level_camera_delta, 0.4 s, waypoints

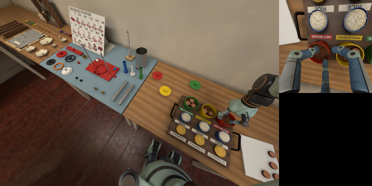R 480 513 129, 8 98 -17, -49 19 85, 40, tips 0 -28 146, 24 14 147, -24 14 146. Base. Camera 613, 0 88 48, 100 0 0

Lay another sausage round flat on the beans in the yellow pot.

R621501407510500505501t500500500i500500500m500500500 B500500500
